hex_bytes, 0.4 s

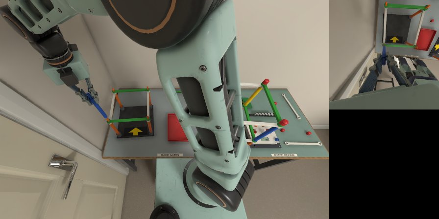R -284 417 314, 0 100 0, 92 0 38, 14. Base. Head 0 57. Camera 807, 0 84 54, 100 0 0

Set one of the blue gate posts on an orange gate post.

7FF7F0888800800800F13800800800800800
